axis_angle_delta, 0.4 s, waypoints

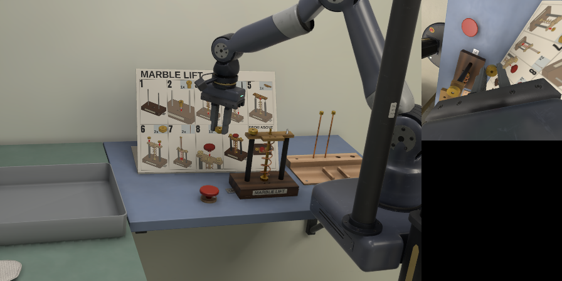R 406 344 166, 0 1 -100, 75 66 1, 24. Base. Camera -1137 889 805, 87 -30 -38, -29 -95 9

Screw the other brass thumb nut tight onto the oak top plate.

position: -1.9 -8.0 3.8; rotation: -0.01 0.01 1.00 28.9; gripper: 0.0
base: 0.0 0.0 0.0
